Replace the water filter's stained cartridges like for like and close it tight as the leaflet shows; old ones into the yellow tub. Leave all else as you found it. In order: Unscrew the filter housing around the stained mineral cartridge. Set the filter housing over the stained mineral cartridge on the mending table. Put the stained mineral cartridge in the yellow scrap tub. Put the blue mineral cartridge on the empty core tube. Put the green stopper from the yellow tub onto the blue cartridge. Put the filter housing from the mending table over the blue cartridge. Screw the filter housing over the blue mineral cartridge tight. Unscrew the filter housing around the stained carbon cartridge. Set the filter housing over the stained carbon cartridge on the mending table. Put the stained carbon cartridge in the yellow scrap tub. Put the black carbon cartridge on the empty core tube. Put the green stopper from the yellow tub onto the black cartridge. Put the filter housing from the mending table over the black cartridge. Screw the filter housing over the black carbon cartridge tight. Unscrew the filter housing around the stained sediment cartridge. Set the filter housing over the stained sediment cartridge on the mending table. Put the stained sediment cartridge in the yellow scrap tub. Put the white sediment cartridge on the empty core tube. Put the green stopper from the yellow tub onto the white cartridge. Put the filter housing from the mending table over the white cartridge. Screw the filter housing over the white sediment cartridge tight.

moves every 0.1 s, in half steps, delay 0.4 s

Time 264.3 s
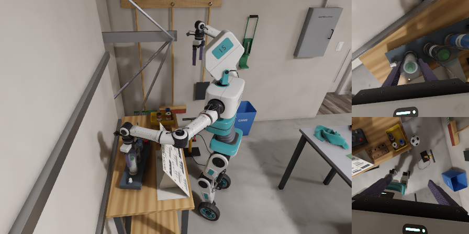C534 R542643646500600500545500589128e604611668 L430744478499600500548500588059e504679461

L500500498500608500500
L500500498500600500500
L500500498500570500500
L500500498500538500500
L500500498500522500500
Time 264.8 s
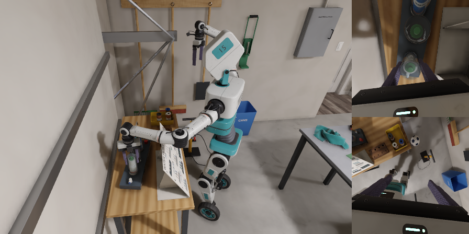C534 R542643646500600500545500589128e604611668 L430744478500600501600500504059e503679461

L500500498500520500500
L500500498500520500500
L500500498500518500500
L500500498500520500500
L500500498500520500500
